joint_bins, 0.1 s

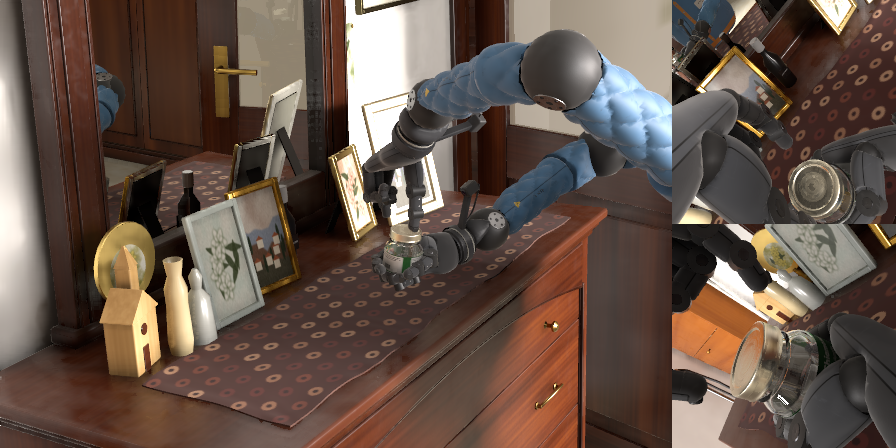R joints 83 -9 -102 64 -54 -9 -124, 514 316 101, -28 96 -3, 94 27 -19, 9, tips 11 35 118, 26 74 123, 6 46 117, -14 43 56. L joints -21 132 26 112 106 -35 24, 532 286 181, 3 1 -100, -93 37 -2, 41, tips 16 -6 124, 27 -85 125, 6 -44 75, -13 -40 66. Torso joints 343. Camera -296 1724 688, 52 -80 -30, -84 -53 -5

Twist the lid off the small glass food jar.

135 127 122 128 140 132 135 0 128 128 128 128 128 128 128 128 128 128 128 128 125 125 132 126 134 125 117 105 128 128 128 128 128 128 128 128 128 128 128 128 128
